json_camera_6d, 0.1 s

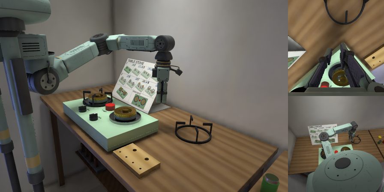R 81 10 892, -3 95 31, -6 31 -95, 22. Base. Camera 445, 3 -95 -31
{"arm": {"position": [0.081, 0.010, 0.892], "rotation": [0.998, 0.045, -0.046, -0.058, 0.308, -0.949], "gripper": 0.022}, "base": [0.000, 0.000, 0.000]}

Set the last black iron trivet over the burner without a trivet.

{"arm": {"position": [0.131, 0.029, 0.875], "rotation": [0.998, 0.037, -0.049, -0.058, 0.307, -0.950], "gripper": 0.022}, "base": [0.000, 0.000, 0.000]}
